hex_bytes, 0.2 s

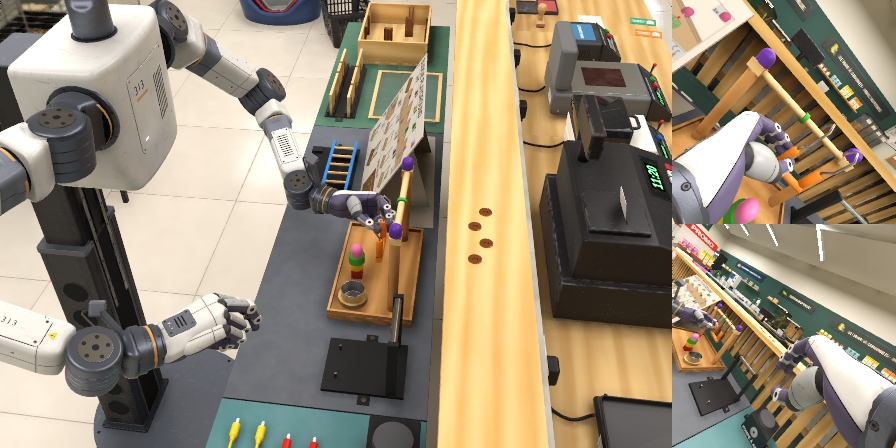R -159 774 685, 55 76 33, 65 -65 40, 26, tips 15 26 125, 24 67 126, 6 68 125, -10 40 66, -21 39 59. L 78 926 1110, 43 8 -90, -90 0 -43, 9, tips 15 -35 124, 23 -58 125, 6 -58 125, -10 -42 56, -22 -42 51. Camera 1887, -1 64 77, 100 2 0

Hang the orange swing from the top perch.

800800800800800800BA880080080080080080080080080080080080080080080080C76F86781C81B7EAFFF800800800800800800800800800800800800800800800
